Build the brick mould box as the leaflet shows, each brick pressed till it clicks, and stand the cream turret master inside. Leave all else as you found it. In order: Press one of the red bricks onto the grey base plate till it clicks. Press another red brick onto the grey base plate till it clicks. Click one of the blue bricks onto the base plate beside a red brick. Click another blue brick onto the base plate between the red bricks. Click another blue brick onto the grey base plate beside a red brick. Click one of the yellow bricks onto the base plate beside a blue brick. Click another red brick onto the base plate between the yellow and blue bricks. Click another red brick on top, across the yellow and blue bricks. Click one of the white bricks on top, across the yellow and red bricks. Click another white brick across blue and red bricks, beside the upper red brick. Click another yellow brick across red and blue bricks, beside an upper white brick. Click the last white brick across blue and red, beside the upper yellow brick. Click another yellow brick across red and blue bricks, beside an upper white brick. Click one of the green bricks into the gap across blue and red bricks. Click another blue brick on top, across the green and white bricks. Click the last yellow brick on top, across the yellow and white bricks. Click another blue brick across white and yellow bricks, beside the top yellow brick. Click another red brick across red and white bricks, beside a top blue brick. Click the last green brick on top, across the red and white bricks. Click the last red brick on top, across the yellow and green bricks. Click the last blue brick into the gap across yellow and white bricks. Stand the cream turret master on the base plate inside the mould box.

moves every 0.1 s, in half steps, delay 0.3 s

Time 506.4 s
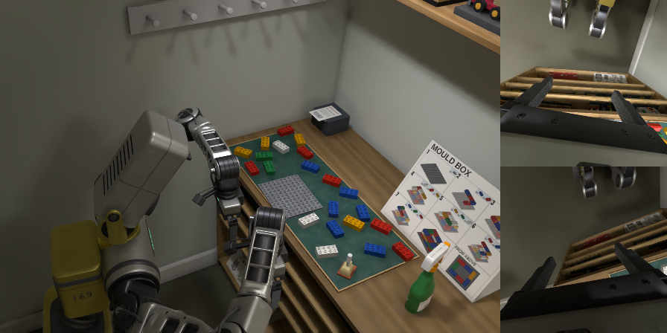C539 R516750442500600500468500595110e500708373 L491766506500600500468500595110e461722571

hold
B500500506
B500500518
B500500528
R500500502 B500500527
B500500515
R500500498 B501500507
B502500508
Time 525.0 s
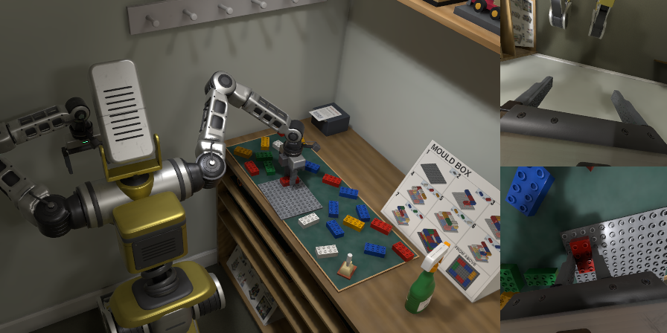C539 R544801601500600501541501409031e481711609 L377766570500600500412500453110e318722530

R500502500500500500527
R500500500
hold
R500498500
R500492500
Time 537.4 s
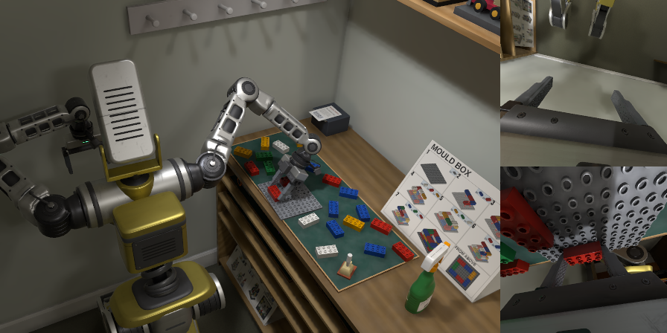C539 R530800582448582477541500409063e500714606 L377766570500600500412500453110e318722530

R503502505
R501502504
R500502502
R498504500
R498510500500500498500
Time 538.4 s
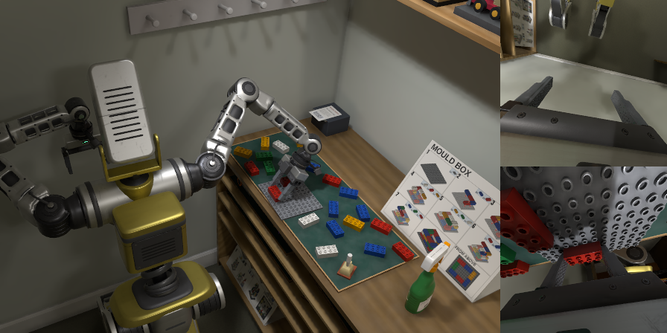C539 R530800582448582477541500409063e500715607 L377766569500600500412500453110e318722530

R498502500
hold
hold
hold
R498502500500500502510
R498502500500500502509
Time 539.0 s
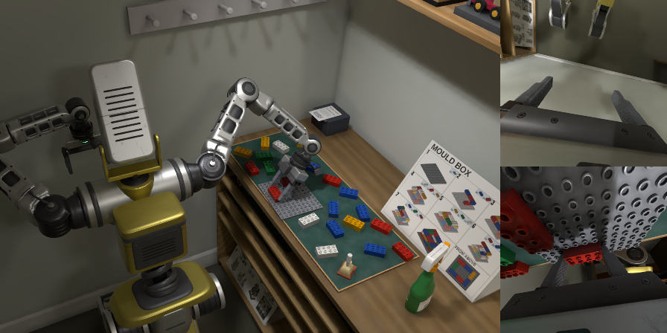C539 R530801582449583477541500409063e500715607 L377766570500600500412500453110e318722530

hold
hold
R500494500
R500482500
R502466498
R509448494500502498500
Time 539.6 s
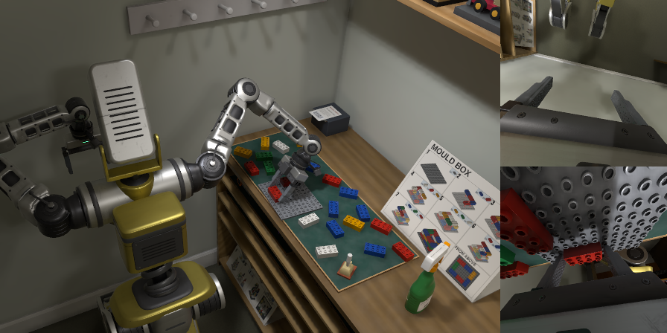C539 R530801582448582477541500409072e500715606 L377766570500600500412500453110e318722530

R524450480501506494500
R546466462504512491500
R571484443505518487500
R590494428506524481500
R601500420507526477500
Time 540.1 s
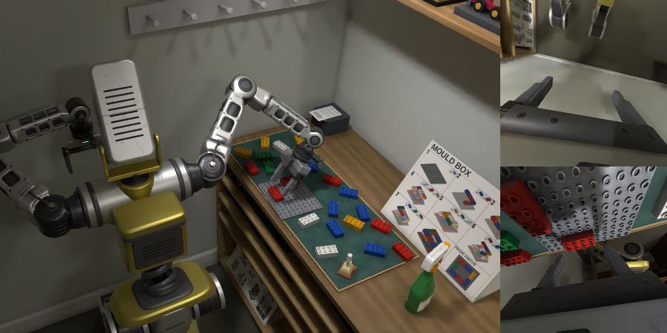C539 R534790579450584479538500407072e500711605 L377766570500600500412500453110e318722530

R607500415507526477500
R607502415505528476500
R607502415503528474500
R607500415501528474500
R609500416499528473500
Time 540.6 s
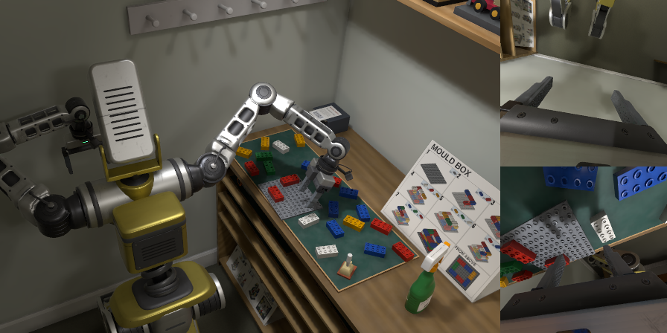C539 R559789559463593494516500401072e522717594 L377766570500600500412500453110e318722530

R609502416499528475500
R609502416497528475500
R601508422497526475500
R591520430496522477500
R572526445497518483500
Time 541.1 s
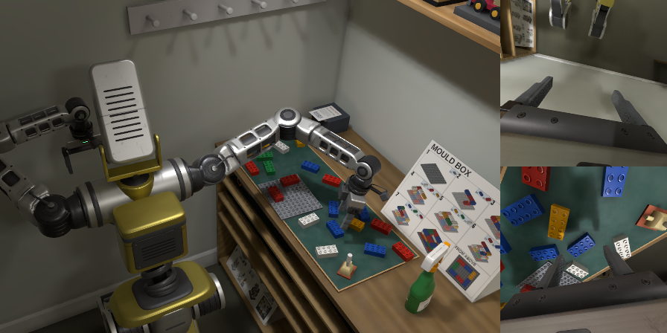C539 R587789536484599501490500401072e541735577 L377766570500600500412500453110e318722530

R550526463498514487500
R529518479500508492500
hold
R504502499
hold
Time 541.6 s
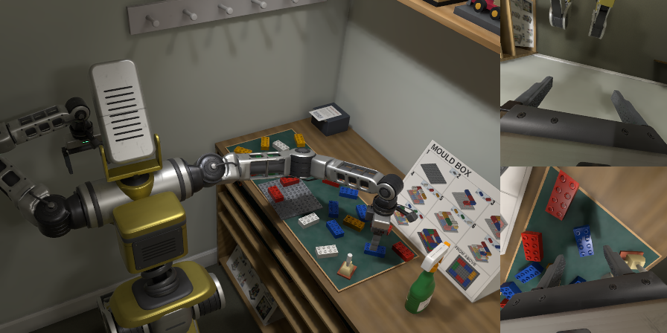C539 R606794521499600500473500404072e548751560 L377766570500600500412500453110e318722530

hold
R500514500
R500528502
R500534500
R500530500
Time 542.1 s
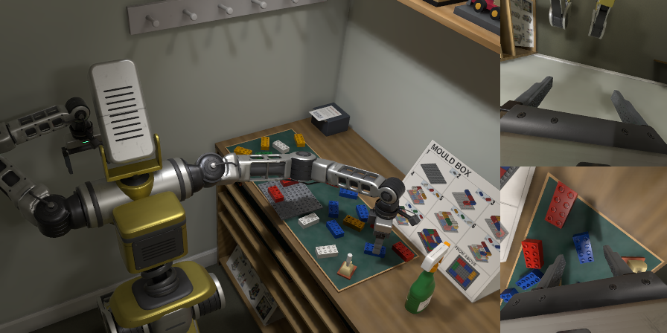C539 R607795521500600500473500404072e548751560 L377766570500600500412500453110e318722530

R500522500
R500514500
hold
hold
hold
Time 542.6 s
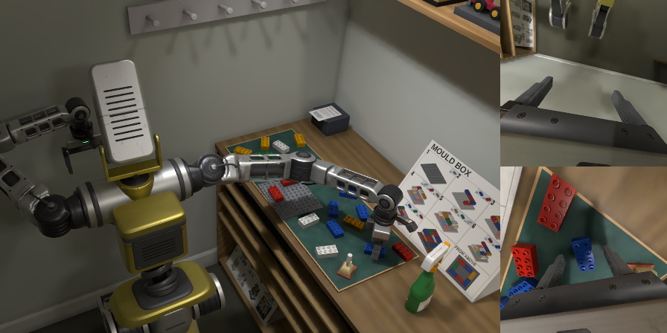C539 R607802521500600500473500404072e547753561 L377766570500600500412500453110e318722530

R500500500500500500460
R500500500500500500460
R500500500500500500460
R500500500500500500464
hold
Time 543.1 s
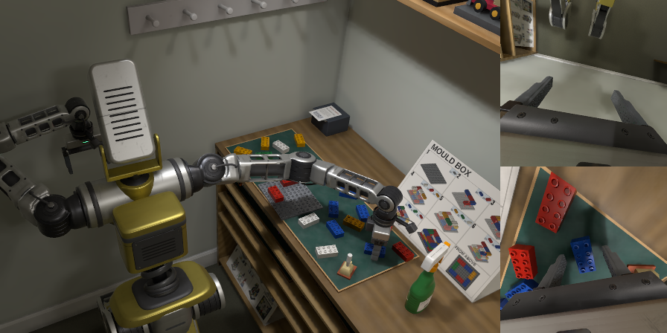C539 R607803521500600500473500404036e547753561 L377766570500600500412500453110e318722530

hold
R500490500
R500474500
R497454504500502500500
R491440506500504500500
R476446516500508498500
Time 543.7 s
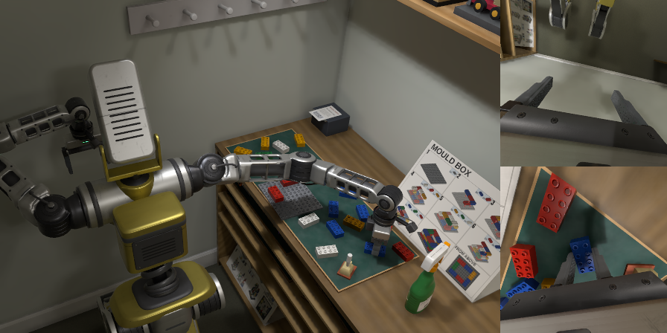C539 R607800521500600500473500404031e547752561 L377766570500600500412500453110e318722530

R455468532500516498500
R431488548500526500500
R409498559500534502500e439382600
R393500568500538502500
R385502577499540504500
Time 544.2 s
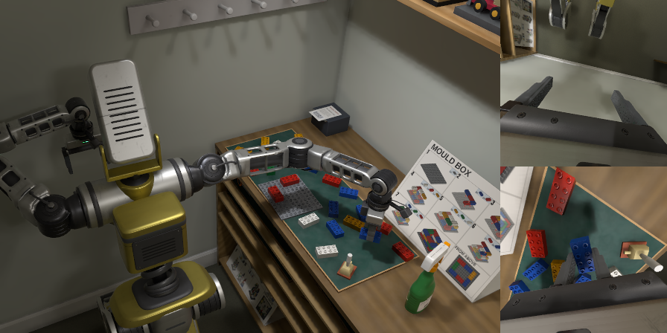C539 R598790527502600501461501408031e543739574 L378766570500600500412500453110e318722530

R382502579499540504500
R383502577500540502500
R383500577500542502500
R385500577500542502500
R389502574500540502500
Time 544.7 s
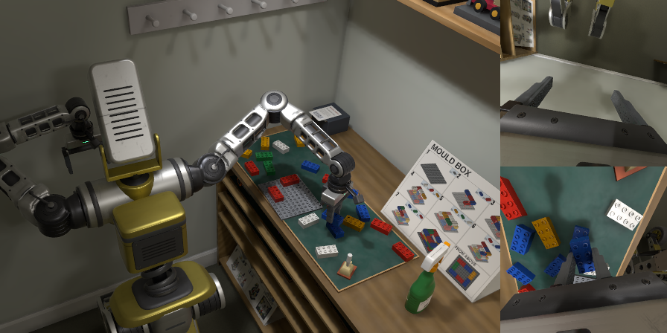C539 R568790547501600500431501427031e519715596 L377766570500600500412500453110e318722530

R401506566500536502500
R420512553500530502500
R446520536500520500500
R469522520502512500500
hold
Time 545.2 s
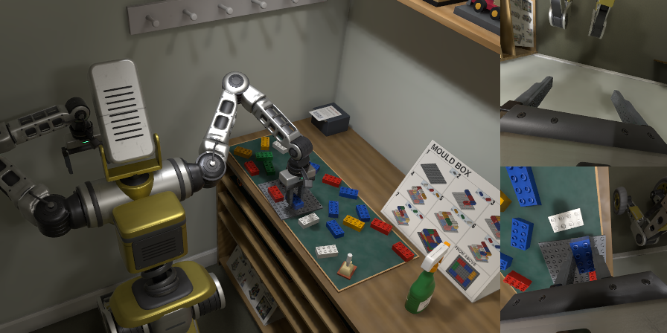C539 R541791565500600500411500454031e489710607 L377766570500600500412500453110e318722530

hold
hold
hold
R502508500
R502514498
R500516498
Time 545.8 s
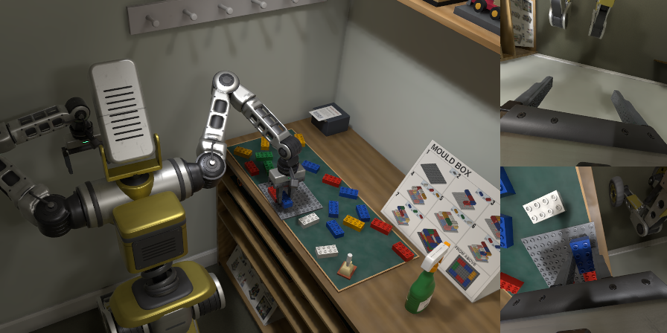C539 R537794567500600501409500459031e485710608 L377766570500600500412500453110e318722530

R500516500
R500516502
R500516502
R500516500
R500514500
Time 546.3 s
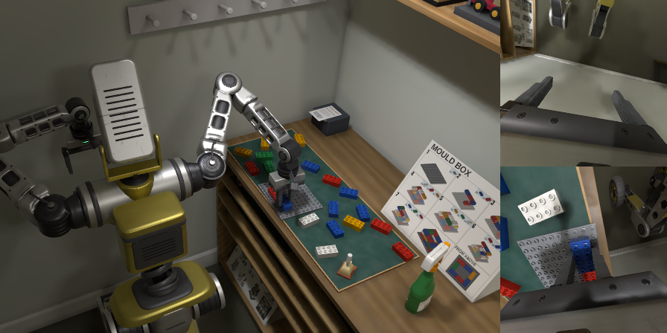C539 R537798567500600500409500459031e487711608 L377766570500600500412500453110e318722530

R500516500
R498520500
R498526500498500502500
R496524499
R498514500500500502500
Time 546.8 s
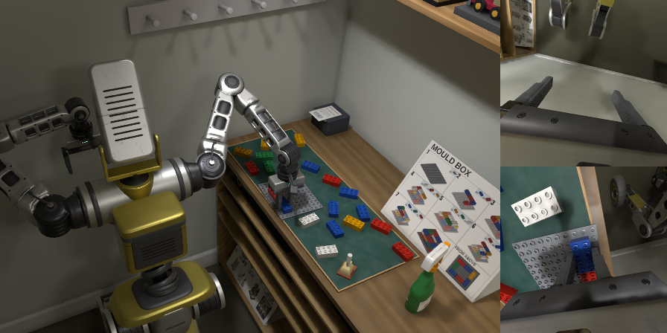C539 R537801567501600501409501459031e489712608 L377766569500600500412500453110e318722530

R500504500
R500500500
hold
R500500500500500500500
hold
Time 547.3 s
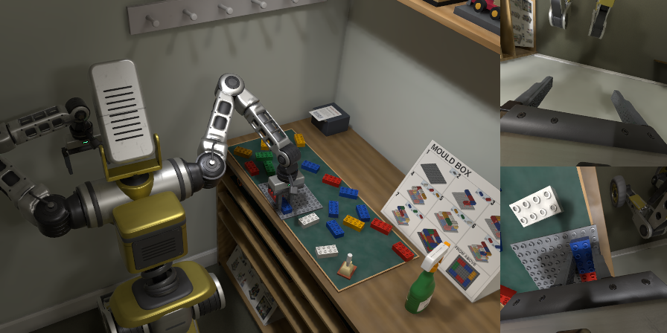C539 R537801567500600500409500459031e489712609 L377766570500600500412500453110e318722530

R500500502500500500514
hold
R500500500
hold
hold
R500492500
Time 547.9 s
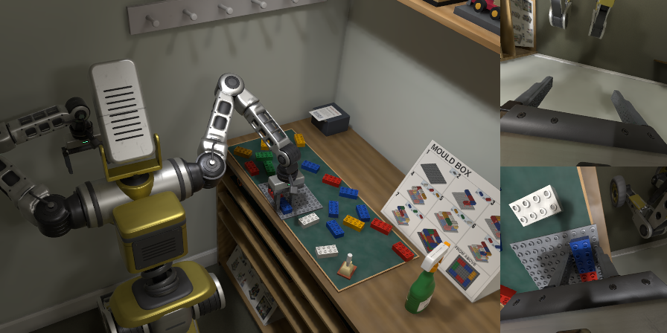C539 R537801567500600500409500459045e489712609 L377766570500600500412500453110e318722530

R500482500
R502468500
R511458498500502500500
R533462496500506500500
R560474494500508500500
R594488488500512500500
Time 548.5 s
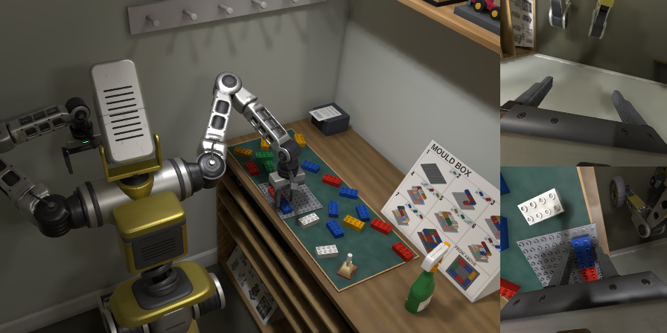C539 R538795567500600500409500459045e486711608 L377766570500600500412500453110e318722530

R621496485500516500500
R636500484500518500500
R638500485500520500500
R638500485500520500500
R638502485500518498500
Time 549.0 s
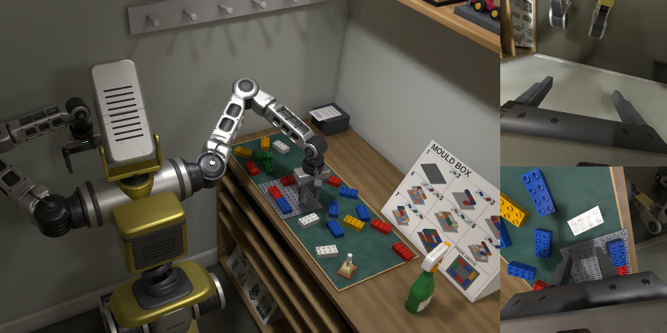C539 R564791564500600500404500471045e507716604 L377766570500600500412500453110e318722530

R627508485500516498500
R611512487502516498500
R579516491502512498500
R550516496500506498500
R524510501
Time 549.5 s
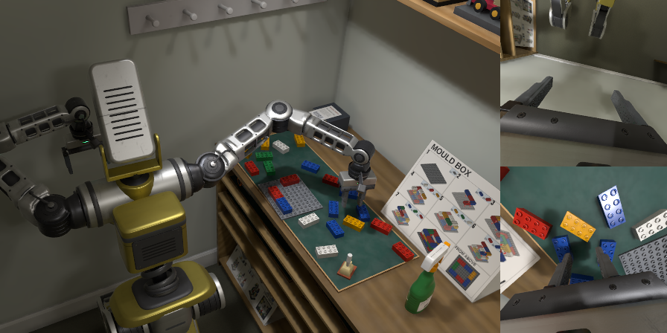C539 R598793560499600499401499487045e533729588 L377766570500600500412500453110e318722530

hold
hold
hold
hold
R500514500
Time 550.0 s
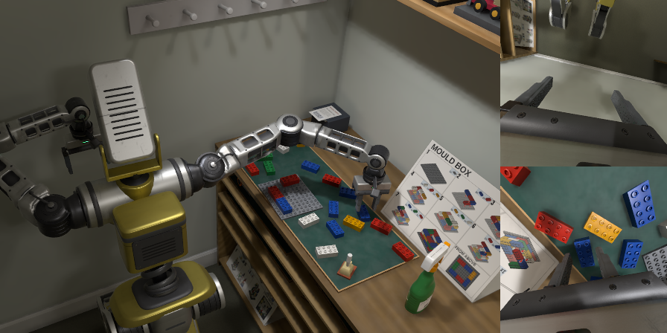C539 R605795559500600500401500489045e537733583 L377766570500600500412500453110e318722530

R500528498
R500534498500502500500
R500530500
R500522500
R500514500
hold
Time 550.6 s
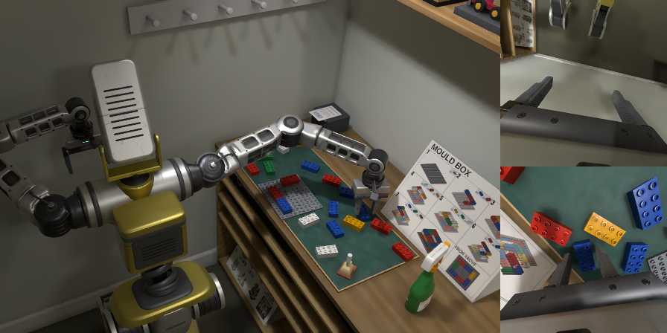C539 R605800559500600500400500490045e538734583 L377766570500600500412500453110e318722530

hold
hold
R500500500500500498460
R500500500500500500460
R500500500500500500469
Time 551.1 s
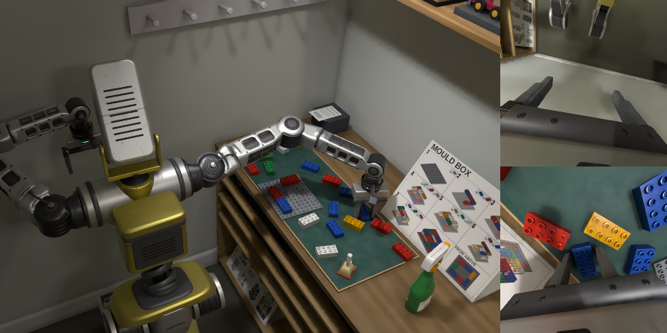C539 R605803559500600500400500490045e538734583 L377766570500600500412500453110e318722530

hold
R500490500
R500472500
R498450502500496500500
R491434506500492500500
